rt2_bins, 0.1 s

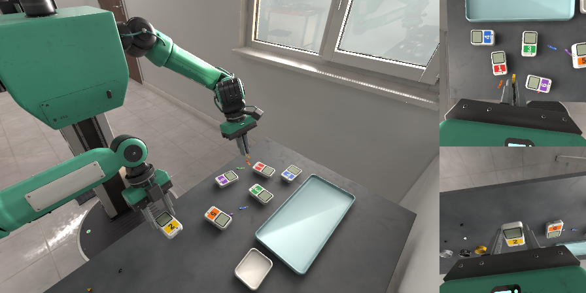R 537 -14 62, 38 1 -93, -5 100 -1, 44. L 537 322 97, 31 4 -95, -16 -98 -10, 5. Camera 902 -140 589, -57 53 -63, 70 72 -2

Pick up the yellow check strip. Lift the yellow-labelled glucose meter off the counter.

0 132 116 136 122 119 154 186 133 110 130 136 128 99 255
